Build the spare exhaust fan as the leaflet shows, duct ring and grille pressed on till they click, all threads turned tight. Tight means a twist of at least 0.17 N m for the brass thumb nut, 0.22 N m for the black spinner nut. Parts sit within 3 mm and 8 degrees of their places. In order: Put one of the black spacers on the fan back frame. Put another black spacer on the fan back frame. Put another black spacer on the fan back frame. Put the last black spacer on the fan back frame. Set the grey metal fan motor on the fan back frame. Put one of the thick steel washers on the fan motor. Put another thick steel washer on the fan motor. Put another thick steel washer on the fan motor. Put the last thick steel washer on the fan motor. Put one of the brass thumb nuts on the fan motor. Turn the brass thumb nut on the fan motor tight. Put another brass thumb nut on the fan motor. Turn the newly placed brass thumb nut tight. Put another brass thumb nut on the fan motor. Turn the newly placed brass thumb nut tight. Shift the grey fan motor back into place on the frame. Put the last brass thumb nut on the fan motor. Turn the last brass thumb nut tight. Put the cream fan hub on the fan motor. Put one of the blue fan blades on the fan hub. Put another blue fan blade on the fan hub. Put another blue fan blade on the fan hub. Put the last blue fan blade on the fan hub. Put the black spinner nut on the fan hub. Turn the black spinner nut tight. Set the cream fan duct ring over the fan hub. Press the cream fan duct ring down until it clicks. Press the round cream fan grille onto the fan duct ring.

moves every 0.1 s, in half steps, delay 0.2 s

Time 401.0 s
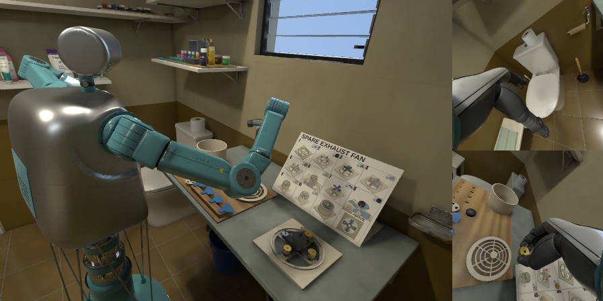C525 R545597462499600501499499600016t515530624i524560625m506562625e517586389 L369617558500600500472500404095t515512623i521394624m504394625e301533512

R548534391499520498500e476536452
R539534394499518498500e475534454
R529534400499516498500e474530458
R521532406498514499500e473528462
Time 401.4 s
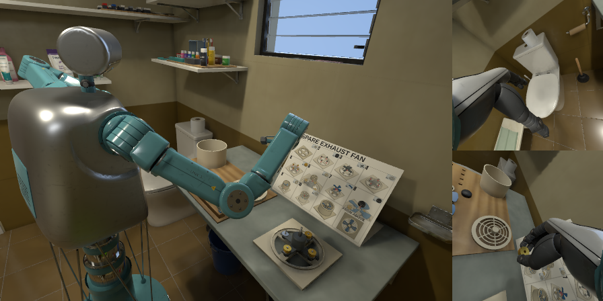C525 R557604439499600501514499599016t515530624i524560625m506562625e512595379 L369616558500600500472500404095t515512623i521394624m504394625e301533512

R514530415498512499500e473524468
R510526422498512499500e476522473
R506522431499510498500e478520475
R502520438498508499500e478518480
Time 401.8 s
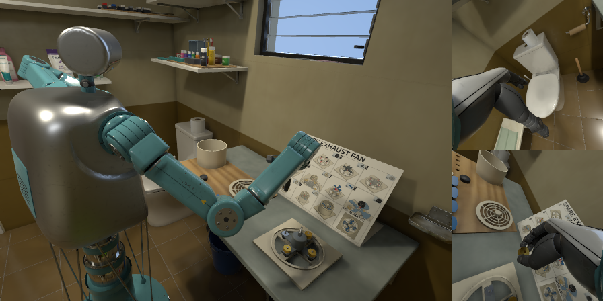C525 R561610420499600501524499597016t515530624i524560625m506562625e507601371 L369616558500600500472500404095t515512623i521394624m504394625e301533512

R501516449498508499500e484514483
R500514461498506499500e487510486
R499510471498504499500e490508491
R499504481
